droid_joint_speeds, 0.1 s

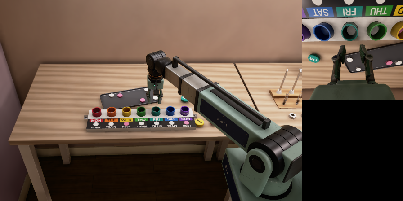R joints 59 88 86 86 0 -87 29, 377 -540 921, 0 0 -100, 100 4 0, 38. Torso joints 684. Base. Camera 467 568 1842, -5 -77 -64, -100 4 3

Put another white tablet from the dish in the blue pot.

[0.11, 0.00, 0.107, 0.107, 0.00, 0.00, -0.27, 0.60, 0.000, 0.000, 0.000, 0.00]
